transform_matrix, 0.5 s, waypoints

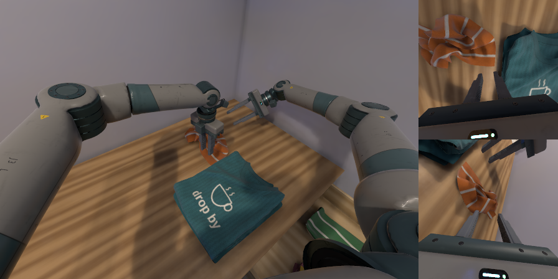R 730 -346 922, 22 80 -56, 55 37 75, 56. L 582 -164 903, -2 1 -100, -88 -48 1, 32. Base. Head -18 45. Camera 134 -29 1435, 67 -22 -71, -31 -95 0
right matrix: -0.808 0.547 0.218 0.730 0.467 0.372 0.802 -0.346 0.358 0.750 -0.556 0.922; gripper: 0.056
left matrix: 0.482 -0.876 -0.020 0.582 -0.876 -0.482 0.011 -0.164 -0.019 0.012 -1.000 0.903; gripper: 0.032
base: 0.000 0.000 0.000
head: -0.315 0.785

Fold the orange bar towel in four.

right matrix: -0.840 0.492 0.227 0.752 0.385 0.247 0.889 -0.327 0.382 0.835 -0.397 0.871
left matrix: 0.318 -0.948 -0.017 0.578 -0.948 -0.318 0.010 -0.188 -0.015 0.013 -1.000 0.851
head: -0.312 0.786
